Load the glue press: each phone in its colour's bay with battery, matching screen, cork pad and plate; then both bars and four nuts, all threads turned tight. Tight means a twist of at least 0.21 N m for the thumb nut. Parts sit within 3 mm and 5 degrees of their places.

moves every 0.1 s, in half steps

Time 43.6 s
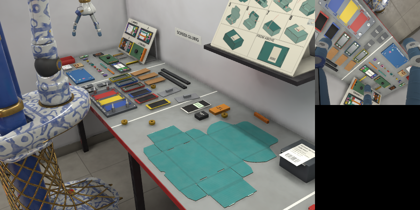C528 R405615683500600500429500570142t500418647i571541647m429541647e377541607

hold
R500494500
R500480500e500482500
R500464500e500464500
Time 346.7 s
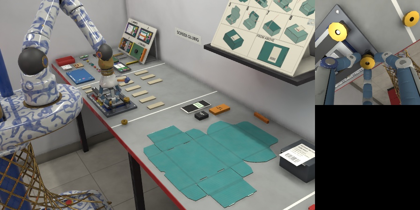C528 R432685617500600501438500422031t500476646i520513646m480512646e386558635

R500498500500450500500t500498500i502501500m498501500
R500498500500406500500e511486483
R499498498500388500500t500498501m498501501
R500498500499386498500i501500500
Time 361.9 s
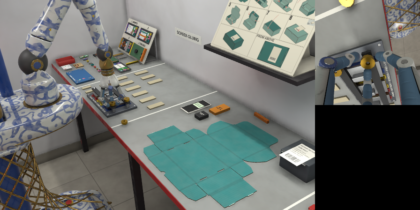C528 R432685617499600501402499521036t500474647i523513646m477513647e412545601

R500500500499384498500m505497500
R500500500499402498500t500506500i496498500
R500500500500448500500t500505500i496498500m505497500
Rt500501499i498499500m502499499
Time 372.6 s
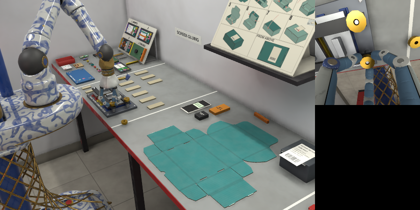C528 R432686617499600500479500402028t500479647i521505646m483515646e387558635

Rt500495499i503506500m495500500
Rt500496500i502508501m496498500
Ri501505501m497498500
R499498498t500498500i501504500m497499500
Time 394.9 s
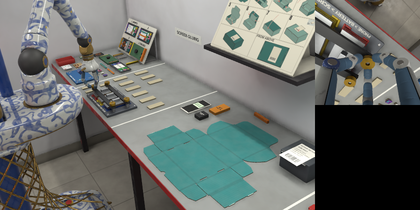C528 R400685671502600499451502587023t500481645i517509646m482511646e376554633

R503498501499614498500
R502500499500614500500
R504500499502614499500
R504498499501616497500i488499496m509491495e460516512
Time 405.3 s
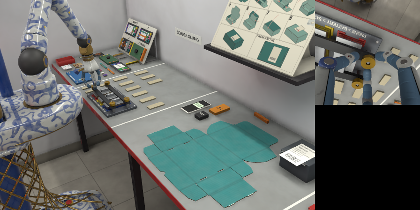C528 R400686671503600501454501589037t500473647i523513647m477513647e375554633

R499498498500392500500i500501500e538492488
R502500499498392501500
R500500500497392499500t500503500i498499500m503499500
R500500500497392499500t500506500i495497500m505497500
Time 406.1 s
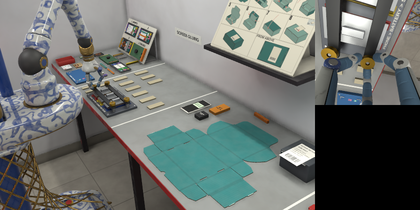C528 R400686671501600502403501475026t500479647i518510647m481510648e390553629

Rt500511494i487492492m516492491
R499500498500506500500t500510495i488493493m515493492
R499498498500542500500i489494494
R499498498500584500500t500512495i487493493m516492492e464500511
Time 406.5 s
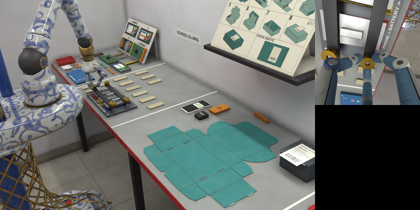C528 R400686671501600502401501488023t500480646i517509646m482510646e389553629

R499498498502606499500t500514493i483492490m519489489
R499498498502612499500t500516492i480491489m521487487
R500498500503610501500t500516492m522487487
R500498500502610499500i479490488m522486486e454506514
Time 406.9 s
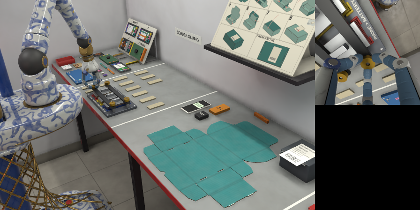C528 R400686670503600502423501564022t500481646i517508646m483510646e380553632

R500498500500608500500t500516492
R500498500500608500500
R502498499502608499500e453512512
R502498499502610499500i478492488m521485486
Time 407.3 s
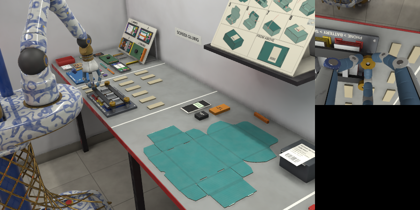C528 R400686670503600499495501600022t500482646i517508646m483511646e370556635

R502498499502608499500
R502498499502608499500
R502496499500608500500i477493487m520484486
R504498499500608500500e459522510
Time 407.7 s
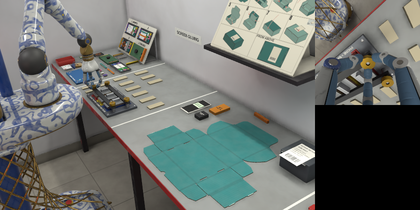C528 R400686671502600498570500571022t500481646i517508646m483511646e363559638

R504498499501608497500
R503496497501610497500
R503498497502608499500i476493487m521484486
R503498497500608500500e469522509
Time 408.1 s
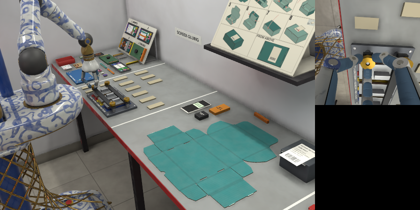C528 R400686671500600498600500496022t500481646i517508646m483510646e355564640

R502498495500608500500m521483486
R502498495500604500500i475494487m520483486
R502496495500568500500
R501496496499526498500i474497487
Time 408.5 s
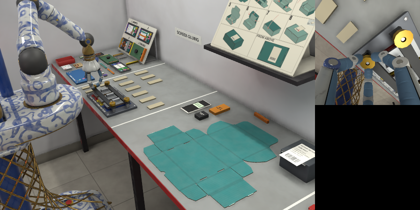C528 R400686671498600498574500433022t500481646i518505645m485512646e351568641

Ri474499487m518480486
hold
R501498496500502500500i473500487m517479486
R501498496500514500500
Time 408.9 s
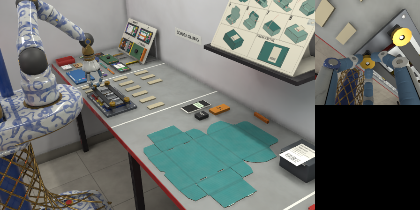C528 R400686671499600499572500431022t500481646i518505645m485512646e350568641

R501496496500528500500i473501487m516478486e488508502
R501498496498522501500
R501498496498510501500i473502487
hold
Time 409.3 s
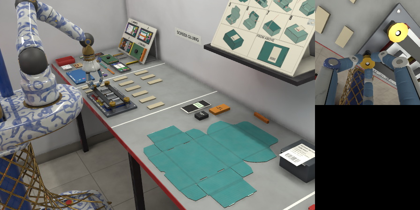C528 R400686671498600499562500422022t500481646i518505645m485512646e348570642

Ri473503487m515477486
Rt501513494i477502490m514482489
Rt500505498i492499497m505493497
Rt500499500i501500500m500501500
Rt500499500i501501500m499500500
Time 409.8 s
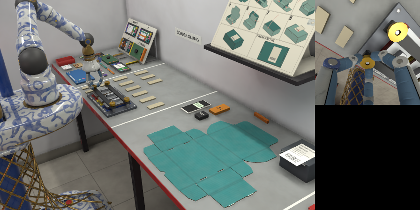C528 R400686671498600499562500422025t500480646i520505646m484513646e348570642

R501498496t500498500i501502500m498500500
Ri501502500m498500500
Rt500497500i502503500m496502500
Rt500497499i502503500m497502500
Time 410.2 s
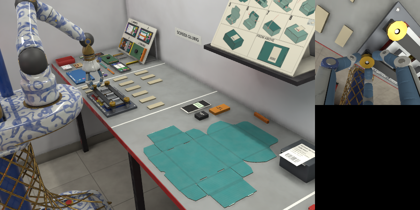C528 R400686671498600498562500421030t500477646i522507646m481514646e348569642

hold
Rt500499500i501502500m498500500
R500496500i500503500m498499500
R502480499t500499501i500504500m498499500
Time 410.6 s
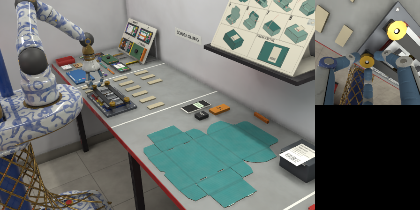C528 R400685670498600498562500422034t500475646i523510646m479514646e348569642

R504460499t500497501i502504501m496501501
R523440498500496500500t500491500i507506500m492504500
R544430497500490500500t500486500i511508500m488506500
R567436497500474500500t500485500i513508500m487507500
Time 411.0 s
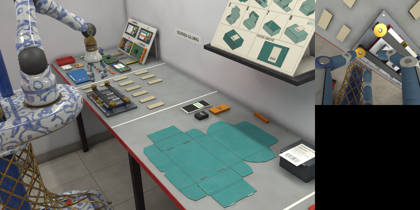C528 R407672670499600499567500426054t500464646i530517646m470518647e351562638

R583448495500456500500t500490500
R590456495498444501500e563488503
R592458495498434501500e565492502
R592460495500430500500
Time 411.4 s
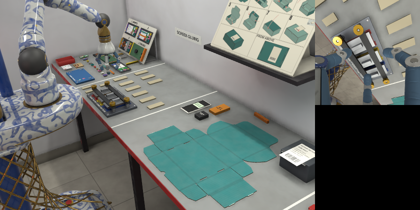C528 R427662669499600498593500463069t500457646i537521646m463521647e364559637

R592460495500430500500
R590460495499436498500
R585462495499446498500
R568470495500462500500
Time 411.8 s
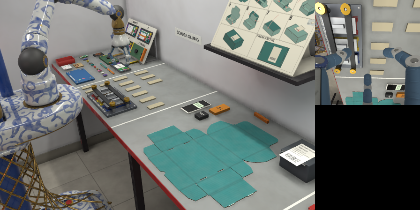C528 R446654668500600497600500507070t500457646i537521646m463522647e379557635

R550478497500476500500
R525488499500488500500
R506496500
hold
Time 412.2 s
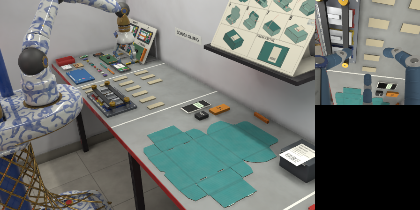C528 R451651668500600497599501515070t500457646i537521646m463522647e385558635

hold
hold
hold
hold
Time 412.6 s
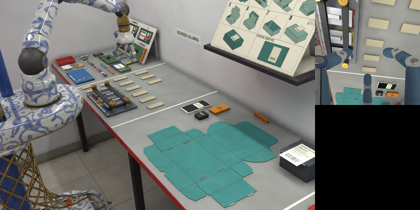C528 R451651668500600497599500515070t500457646i537521646m463522647e384558635

hold
hold
hold
hold
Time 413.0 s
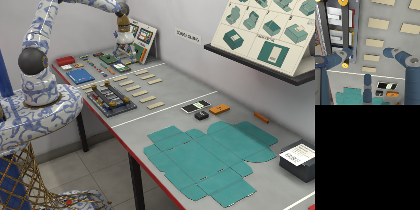C528 R451651668500600497599500515070t500457646i537521646m463522647e384558635

done
